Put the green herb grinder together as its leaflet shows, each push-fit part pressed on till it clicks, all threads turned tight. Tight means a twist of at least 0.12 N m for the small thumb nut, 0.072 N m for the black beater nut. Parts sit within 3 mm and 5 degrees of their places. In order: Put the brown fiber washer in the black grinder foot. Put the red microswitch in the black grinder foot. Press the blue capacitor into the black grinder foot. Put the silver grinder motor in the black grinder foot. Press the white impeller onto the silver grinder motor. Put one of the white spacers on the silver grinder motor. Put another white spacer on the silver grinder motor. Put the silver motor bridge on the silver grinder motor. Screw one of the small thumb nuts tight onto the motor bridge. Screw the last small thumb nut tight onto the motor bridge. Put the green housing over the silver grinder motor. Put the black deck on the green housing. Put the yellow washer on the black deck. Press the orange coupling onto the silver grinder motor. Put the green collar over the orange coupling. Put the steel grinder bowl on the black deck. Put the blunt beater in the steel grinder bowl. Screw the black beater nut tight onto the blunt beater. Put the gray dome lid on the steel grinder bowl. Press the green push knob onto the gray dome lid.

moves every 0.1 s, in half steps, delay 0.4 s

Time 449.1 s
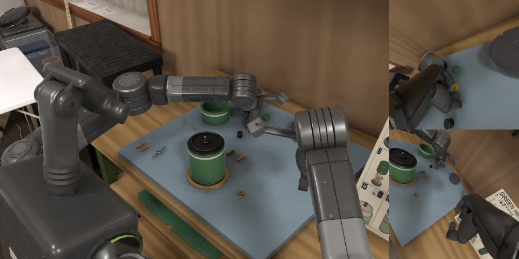C536 R544637398499600500534501594016t517525606i517569608m506544574r490540566l479539559e534627307 L534680502500600500469500405011t518472607i517434608m507457574r490460566l478461560e446635488

L498500500t500498498i500503498m500500498r500500498l501500498
Lm500500497r500500497l501500497
Lt501496499i501504499m500500497r500500497
Lt501496498i501505498m500500497r500500497l500500497
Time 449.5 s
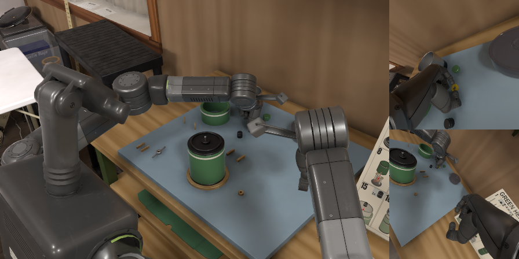C536 R544637398499600500534501594016t517525606i517569608m506544574r490540566l479539559e534627307 L534680502500600500469500405008t517470607i518438608m507457574r490460566l478461560e446635488

Lt501495498i501506498m500500497r500500497
L498502502i501507497m500500497r500500497l501499498
Lm500500497r500500497l501499498
hold
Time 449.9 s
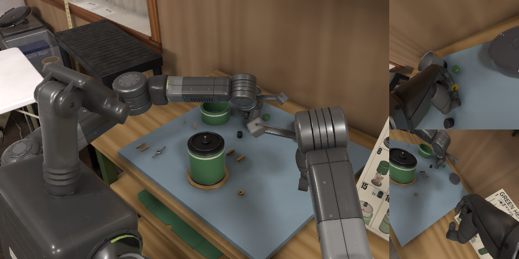C536 R544637398499600500534500594016t517525606i517569608m506544574r490540566l479539559e534627307 L534680502500600500469500405007t517470607i518438608m507457571r490460563l479461557e446635488

Lt500495497m500500497r500499498l500500498
hold
L498498500
L498496500m500499498r499499498l500499499
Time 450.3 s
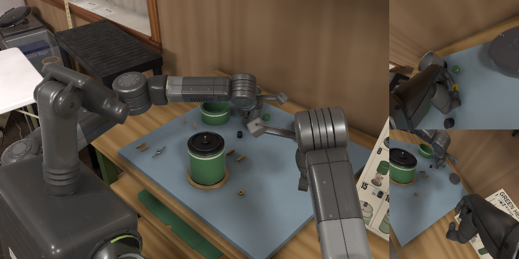C536 R544637398499600500534501594016t517525606i517569608m506544574r490540566l479539559e534627307 L534680502500600500469500405007t518470607i518438608m507457567r491460559l479460554e446635488

L498492502
L496486502
L496480500m500499499r500498499l500499499
L496478498500504500500
L494478494500510500500
L485466483500518500500
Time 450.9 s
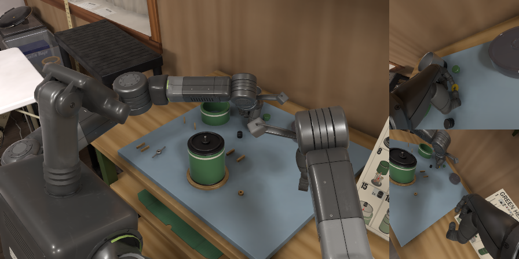C536 R544638398499600500534501594016t517525606i517569608m506544574r490540566l479539559e535627307 L534680502500600500469500405008t518470607i518438608m507456564r490459557l479459552e446635488

L473450469500524500500
L460436450500528500500
L451434438500528500500e457464524
L445434429498528500500
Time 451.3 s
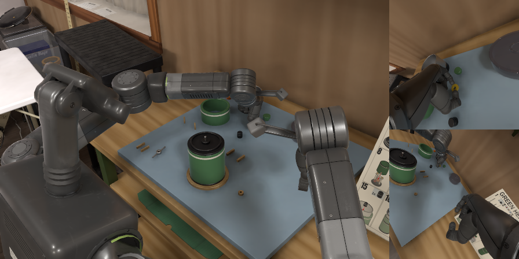C536 R544637398499600500534501594016t517525606i517569608m506544574r490540566l479539559e534627307 L533676502500600500466500406008t518470607i518438608m507455563r490457556l478458551e446634488

L443438427498526500500
L442442423498524502500
L442444423500522502500
L442446421500522500500e476466503
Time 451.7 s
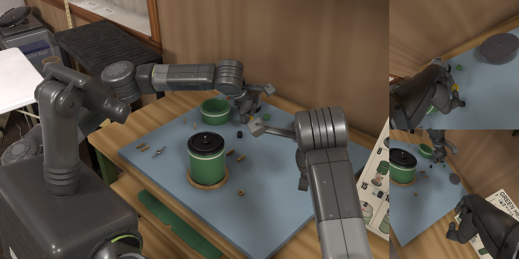C536 R544637398499600500534501594016t517525606i517569608m506544574r490540566l479539559e534627307 L526664491500600501448501415008t518470607i518438608m507455563r490457556l478458551e436626494

L440446421498524500500
L438452421498526502500
L438456421498526502500
L444464425500528502500
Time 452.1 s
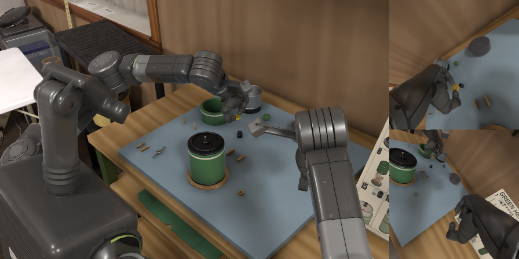C536 R544637398499600500534501594016t517525606i517569608m506544574r490540566l479539559e534627307 L514652476500600501434500425008t518470607i518438608m507455563r490457556l478458551e430620496

L449474431500528500500
L460490448498528500500
L472504465498526502500e488502507
L483516481498520502500e492508508
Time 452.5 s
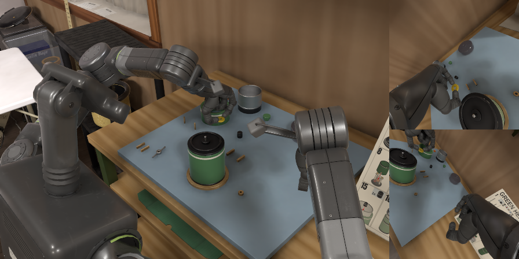C536 R544637398499600500534501594016t517525606i517569608m506544574r490540566l479539559e534627307 L502643460500600500422500438008t518470607i518438608m507455563r490457556l478458551e426615496

L490520492500512500500
L496514498
hold
hold
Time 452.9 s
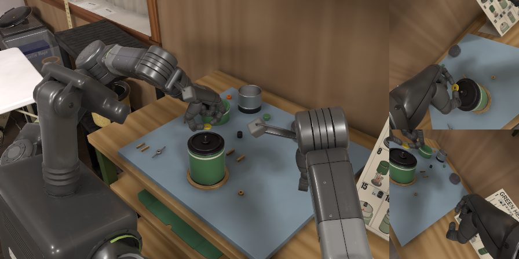C536 R544637398499600500534501594016t517525606i517569608m506544574r490540566l479539559e535627307 L496642450500600500411500454008t518470607i518438608m507455563r490457556l478458551e424615498

hold
hold
hold
hold
L498500500
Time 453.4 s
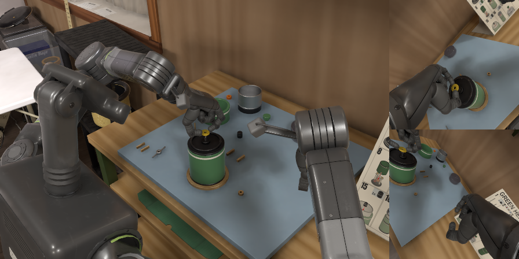C536 R544637398499600500534501594016t517525606i517569608m506544574r490540566l479539559e535627307 L495645449500600500410500457008t518470607i518438608m507455563r490457556l478458551e424617498

L498504500
L498508500
L496510500
L496508500
L498504500
L498502502
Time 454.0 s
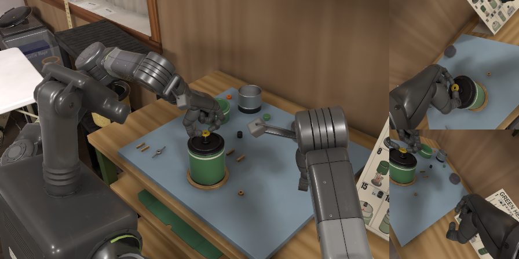C536 R544637398499600500534501594016t517525606i517569608m506544574r490540566l479539559e535627307 L495645449500600500410500457008t518470607i518438608m507455563r490457556l478458551e424617498

L498504500
L496504500
L496504500
L496504502
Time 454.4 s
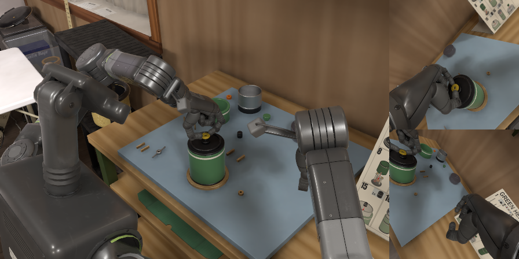C536 R544637398499600500534501594016t517525606i517569608m506544574r490540566l479539559e535627307 L495647449500600500410500457008t518470607i518438608m507455563r490457556l478458551e424618499

L498508500
L498508500
L498506500
L496504500
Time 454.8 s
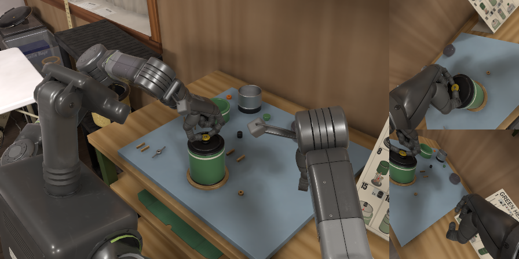C536 R544637398499600500534501594016t517525606i517569608m506544574r490540566l479539559e535627307 L495648449500600500410500457008t518470607i518438608m507455563r490457556l478458551e424619499

L496504500
hold
L498498500
hold
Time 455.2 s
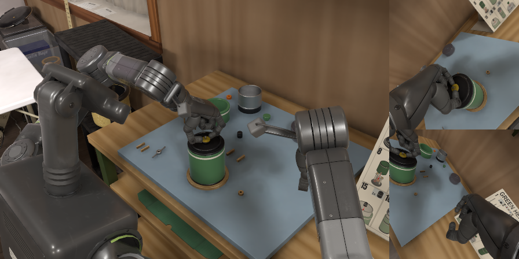C536 R544637398499600500534501594016t517525606i517569608m506544574r490540566l479539559e535627307 L495650449500600500410500457008t518470607i518438608m507455563r490457556l478458551e424620499

hold
hold
hold
hold
Lt500497498i501504498
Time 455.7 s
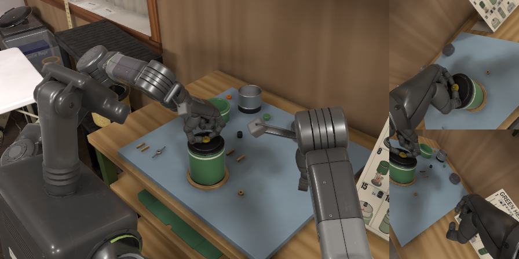C536 R544637398499600500534501594016t517525606i517569608m506544574r490540566l479539559e535627307 L495650449500600500410500457008t518470607i518438608m507455563r490457556l478458551e424620499

Lt500499500i500501500
Lt500501500i500499500
Lt500502500i500498500
Lt500503500i500497500
L496498502t499504500i499495500m500501504r500501502l500501501
Lm500502507r500502506l501502505
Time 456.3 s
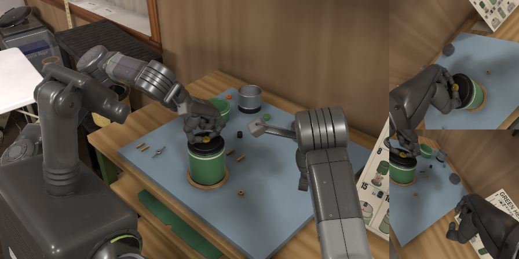C536 R544637398499600500534501594016t517525606i517569608m506544574r490540566l479539559e535627307 L495650449500600500410500457008t518470607i518438608m507455563r490457556l478458551e424620499

Lt500501500m500502507r500501504l500501504
Lm500500506r500503504l500501503
Lm500499504r500502504l500500502
Lm500499503
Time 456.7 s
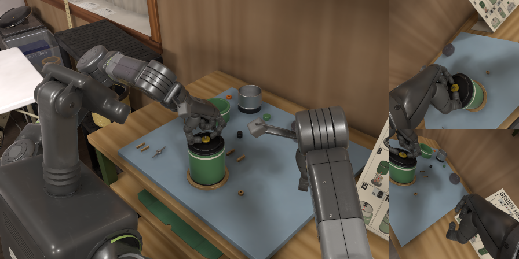C536 R544637398499600500534501594016t517525606i517569608m506544574r490540566l479539559e535627307 L495650449500600500410500457014t517474607i517433608m507456567r490458558l478460553e424620499

Ll501500502
Lr500500502l500500502
Lt500499500i500501500r500499502l501501503
L498484502500498500500l500500501
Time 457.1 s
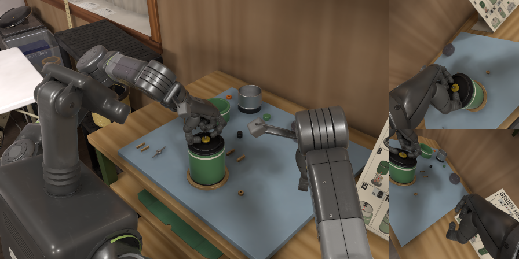C536 R544637398499600500534501594016t517525606i517569608m506544574r490540566l479539559e535627307 L495650449500600500410500457015t517474607i517432608m507456573r490461564l478460557e424620499

L500470508500496500500l500500501
L505468528500494500500
L509478555500492500500
L514490581500492500500
L519500599500492500500
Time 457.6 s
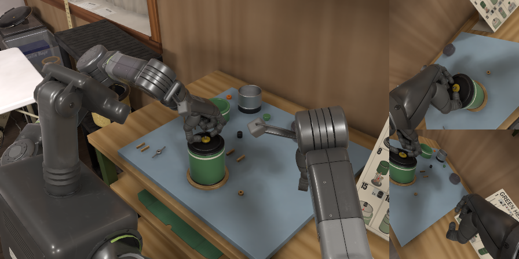C536 R544637398499600500534501594016t517525606i517569608m506544574r490540566l479539559e535627307 L495648450500600500410500456014t517473607i517433608m507456574r490460566l479461559e424619499

L523508611500492500500
L523514613500492498500e471526519
L523518611500492498500e475522515
L523518613500492498500
